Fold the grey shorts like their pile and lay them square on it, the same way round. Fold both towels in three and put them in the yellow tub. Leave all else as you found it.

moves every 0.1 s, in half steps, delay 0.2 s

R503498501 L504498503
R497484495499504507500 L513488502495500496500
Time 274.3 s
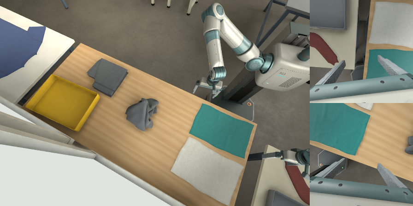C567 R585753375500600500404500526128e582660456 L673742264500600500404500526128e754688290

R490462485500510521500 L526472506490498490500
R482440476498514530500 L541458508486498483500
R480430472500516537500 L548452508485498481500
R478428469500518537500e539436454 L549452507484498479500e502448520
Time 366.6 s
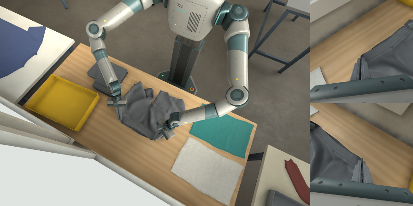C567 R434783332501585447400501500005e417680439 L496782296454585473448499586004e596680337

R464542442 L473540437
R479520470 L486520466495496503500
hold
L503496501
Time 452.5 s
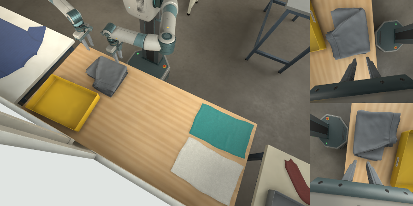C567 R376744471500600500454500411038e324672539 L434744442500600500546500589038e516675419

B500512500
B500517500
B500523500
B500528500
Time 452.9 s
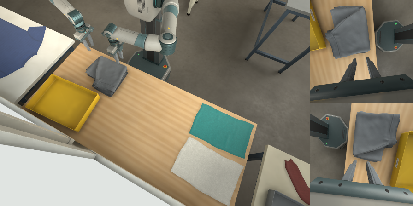C567 R379744469500600500454500411038e328672537 L437744440500600500546500589038e519675417

B500532500
B500536500
B500541500
B500546500
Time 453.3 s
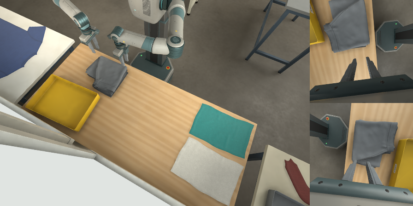C567 R391744463500600500454500411038e339672530 L448744434500600500546500589038e531675410

B500550500
B500554500
B499558500
B499561500
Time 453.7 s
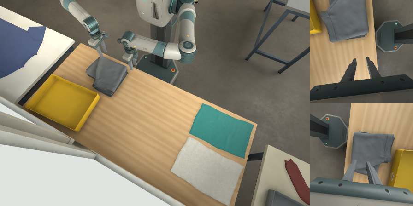C567 R411744452500600500454500411038e356672520 L469744422500600500546500589038e548675400

B500564500
B500567500
B500570500
B500572500
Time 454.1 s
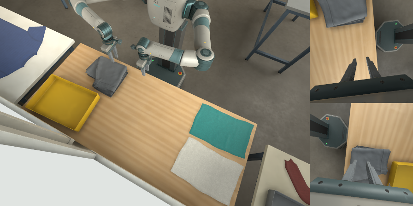C567 R431744441500600500454500411038e379672508 L489744411500600500546500589038e571675388

B500574500
B499576500
B499577500
B500578500
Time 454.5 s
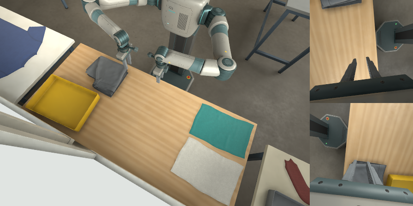C567 R461745424500600500454500411038e406672493 L519744394500600500546500589038e597675373

B500579500
B500579500
B500579500
B500579500
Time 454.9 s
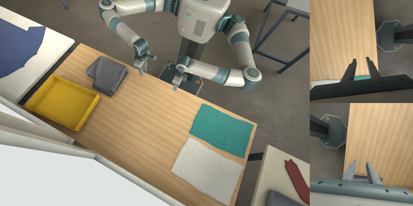C567 R490744408500600500454500411038e434672477 L547744378500600500546500589038e626675357

R501498502 B500578500
B500577500
B500575500
B499574500
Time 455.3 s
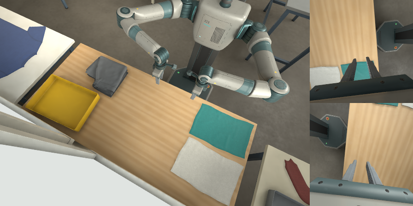C567 R518744392500600500454500411038e462672461 L576744362500600500546500589038e654675341

B499572500
B500570500
B500567500
B500564500
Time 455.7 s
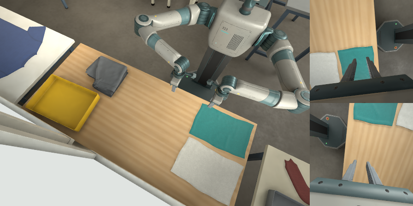C567 R544744377500600500454500411038e489672447 L601744348500600500546500589038e680675326

B499560500
B500557500
B500554500
B500550500
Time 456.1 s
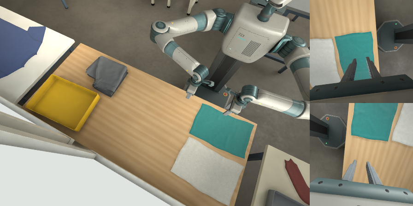C567 R563744367500600500454500411038e511672434 L621744337500600500546500589038e702675314

B499545500
B500541500
B500537500
B500532500
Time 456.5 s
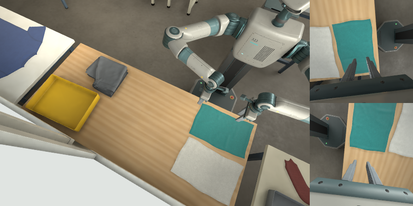C567 R581744356500600500454500411038e528672425 L639744327500600500546500589038e719675304

B500527500
B500522500
B500517500
B500511500
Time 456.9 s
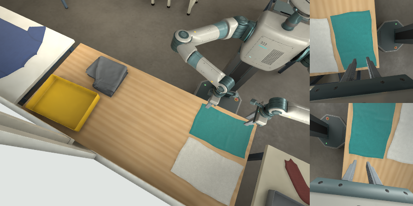C567 R591744351500600500454500411038e538672419 L649744321500600500546500589038e729675299

B500506500
hold
hold
hold
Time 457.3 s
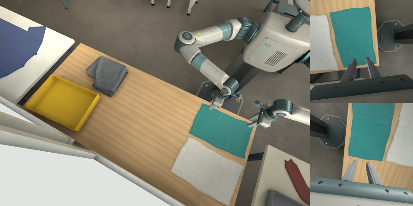C567 R593744350500600500454500411038e541672417 L650744320500600500546500589038e732675297

hold
hold
R530506502500516500500 L504506477500484500500
R557514503500530500503 L503514455500468500503
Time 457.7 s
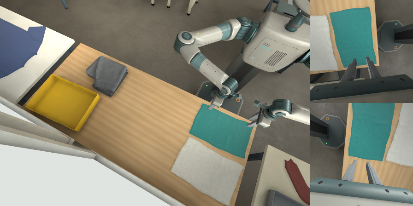C567 R592744350500600500454500411038e541672418 L650744321500600500546500589038e732675297

R579522503500542500500 L503522435500456500500
R582522501500544500500 L503524430500454500500
R583524502500544500500 L503524430500452500500
R582524503500544500500 L501524431498452501500
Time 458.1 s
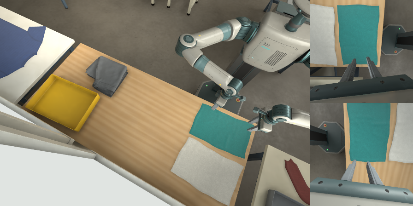C567 R605748350500600500434500424041e544673411 L650748310500600501523499597041e734677297

R583524505500546500500e537504443 L501524431498452501500
R582522503500546500504 L501524431498454501504
R583522502500546500500 L503522430500454500500
R583522502500546500500 L504522432500454500504e493512499
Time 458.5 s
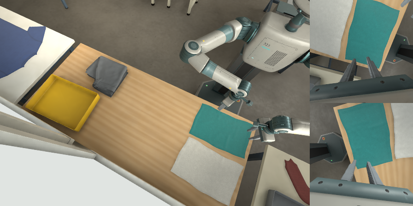C567 R618752350499600500417499445045e550674401 L650752298500600501495499600045e735680297

R583522505501546497500 L501522431497452499500e491508500
R583524502499544498500 L501524436497452499500
R586532490499544498500 L504532452497454499500
R590542476500542500500 L507542471498458501500
